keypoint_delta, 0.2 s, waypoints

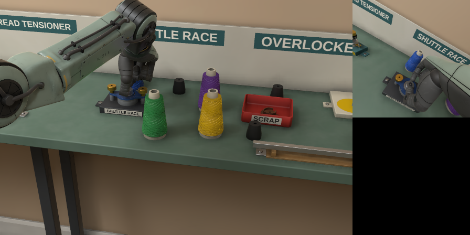R -114 498 997, -17 99 3, 19 0 98, 9, tips 23 35 130, 25 73 131, 8 54 76, -14 51 68. Camera 546, 0 50 87, 100 -1 0

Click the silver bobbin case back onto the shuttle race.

R500498501502499509498499491t503529483i505474483m500500500r500499501
